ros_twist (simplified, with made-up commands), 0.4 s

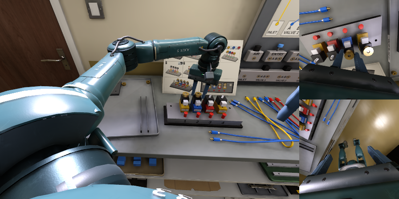R 349 -51 1206, 0 0 -100, 0 -100 0, 110. L 549 227 1019, 0 0 -100, -29 96 0, 33. Base. Head 46 40. Camera 89 61 1355, 54 55 -64, 72 -70 0

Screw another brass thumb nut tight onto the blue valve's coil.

right_twist: {linear: {x: 0.000, y: 0.000, z: 0.000}, angular: {x: 0.00, y: 0.00, z: 0.00}}
right_gripper: {position: 0.110}
left_twist: {linear: {x: 0.000, y: 0.000, z: 0.000}, angular: {x: 0.00, y: -0.01, z: 1.85}}
left_gripper: {position: 0.033}
cmd_vel: {linear: {x: 0.000, y: 0.000}, angular: {z: 0.000}}
head: {pan: 0.00, tilt: 0.00}
